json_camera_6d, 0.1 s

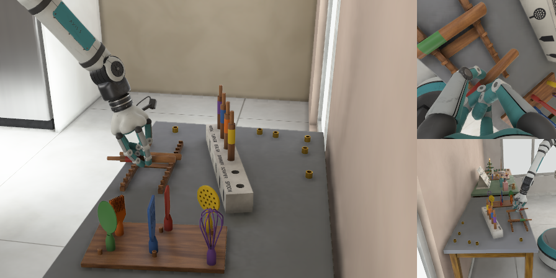R -172 51 1371, 34 89 30, -6 34 -94, 16, tips 0 -15 145, -20 7 92, 10 14 151, -8 13 150, 13 7 123. Base. Camera 669, 0 -91 -41
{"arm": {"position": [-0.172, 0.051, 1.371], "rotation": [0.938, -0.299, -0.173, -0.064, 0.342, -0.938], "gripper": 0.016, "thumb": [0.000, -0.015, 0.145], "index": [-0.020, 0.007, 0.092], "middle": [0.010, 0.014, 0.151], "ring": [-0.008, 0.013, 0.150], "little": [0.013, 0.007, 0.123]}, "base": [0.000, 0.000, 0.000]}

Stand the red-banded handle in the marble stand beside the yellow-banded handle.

{"arm": {"position": [-0.164, 0.038, 1.362], "rotation": [0.943, -0.330, -0.029, 0.052, 0.233, -0.971], "gripper": 0.001, "thumb": [0.000, -0.007, 0.141], "index": [-0.020, 0.007, 0.093], "middle": [0.007, 0.006, 0.147], "ring": [-0.005, 0.005, 0.147], "little": [0.014, 0.008, 0.122]}, "base": [0.000, 0.000, 0.000]}
